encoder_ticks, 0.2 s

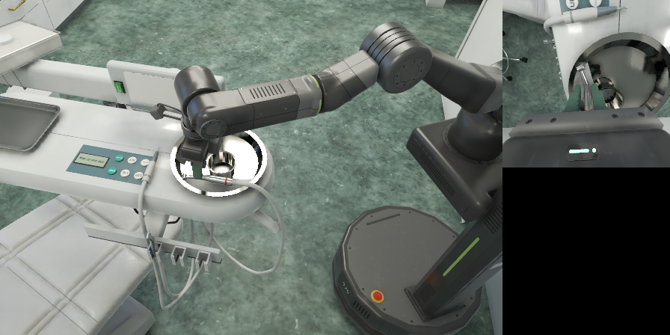R joints -92 72 17 -2 88 32, 113 771 983, 4 6 -100, 86 -50 1, 20. Torso joints 480. Camera -451 855 1663, 60 -22 -77, -32 -95 2
1006,2863,2236,2021,3054,2410,20,480

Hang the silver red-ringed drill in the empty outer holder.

1006,2865,2243,2021,3046,2411,20,480
